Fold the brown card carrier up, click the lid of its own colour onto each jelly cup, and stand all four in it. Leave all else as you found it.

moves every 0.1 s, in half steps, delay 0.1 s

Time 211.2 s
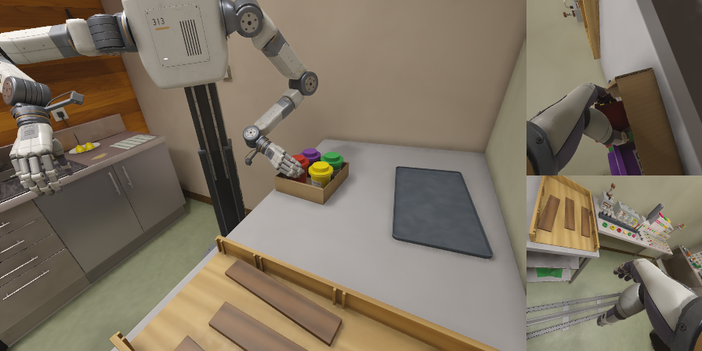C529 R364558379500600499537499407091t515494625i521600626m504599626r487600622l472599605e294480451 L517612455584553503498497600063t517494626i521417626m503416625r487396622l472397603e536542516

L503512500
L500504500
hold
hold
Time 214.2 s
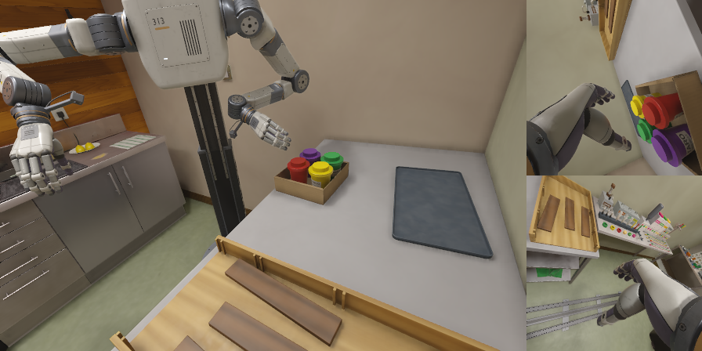C529 R364558379500600499537500407091t515494625i521600626m504599626r487600622l472599605e294480451 L507579454584554503498497600093t515507624i521400626m504399626r487398622l473402605e530539528

hold
L497500500
hold
hold
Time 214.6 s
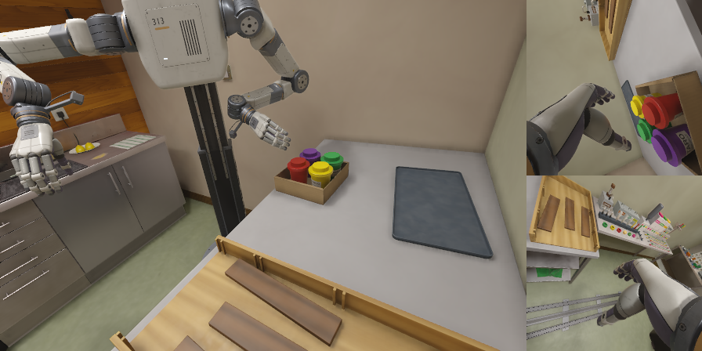C529 R364558379500600499537499407091t515494625i521600626m504599626r487600622l472599605e294480451 L506579454584554503498498600093t515507624i521400626m504399626r487398622l473402605e530539528

hold
hold
hold
hold
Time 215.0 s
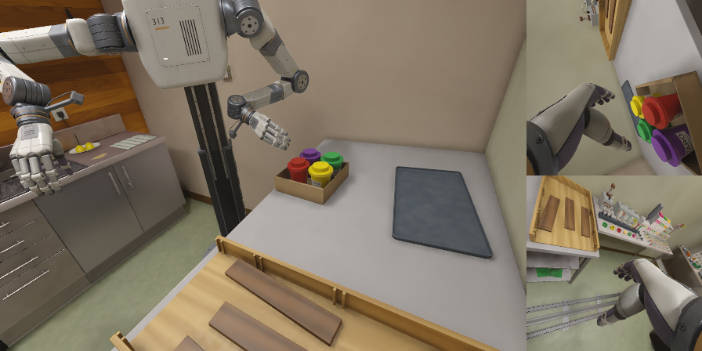C529 R364558379500600499537499407091t515494625i521600626m504599626r487600622l472599605e294480451 L506579454584554503498497600093t515507624i521400626m504399626r487398622l473402605e530539528

hold
hold
hold
hold
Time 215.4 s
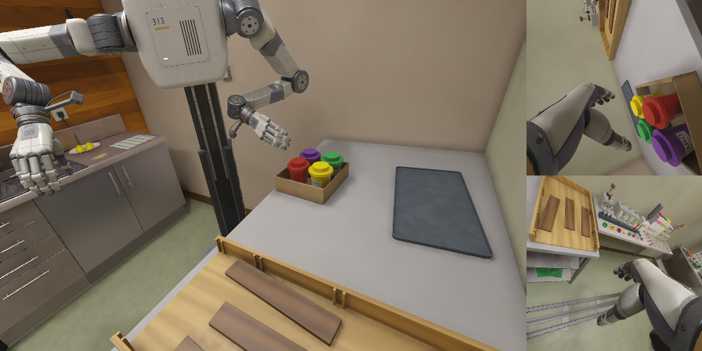C529 R364558379500600499537499407091t515494625i521600626m504599626r487600622l472599605e294480451 L506579454584554503498497600093t515507624i521400626m504399626r487398622l473402605e530539528

done
